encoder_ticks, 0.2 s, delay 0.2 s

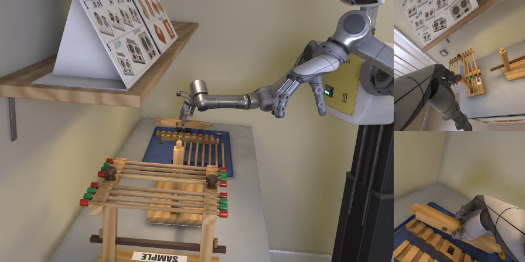R joints 6 47 -4 89 6 -93 110, 504 -700 84, 20 -11 -97, -24 -97 6, 25, tips 15 33 137, 29 75 139, 8 76 140, -11 43 71. L joints 23 86 8 130 80 -89 46, 519 429 461, 0 0 -100, -100 0 0, 104, tips 9 10 133, 25 -112 135, 6 -113 135, -11 -113 131. Torso joints 891. Base. Camera 1093 1421 755, -28 -91 -31, -96 28 6
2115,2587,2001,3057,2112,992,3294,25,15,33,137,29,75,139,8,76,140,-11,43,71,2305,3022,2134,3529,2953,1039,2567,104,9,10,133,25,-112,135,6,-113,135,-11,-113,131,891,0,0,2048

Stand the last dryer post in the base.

2072,2598,1910,3188,1999,992,3265,11,22,67,126,26,60,136,7,60,136,-11,43,71,2303,3021,2134,3529,2951,1040,2567,104,9,10,133,25,-112,135,6,-113,135,-11,-113,131,892,0,0,2048
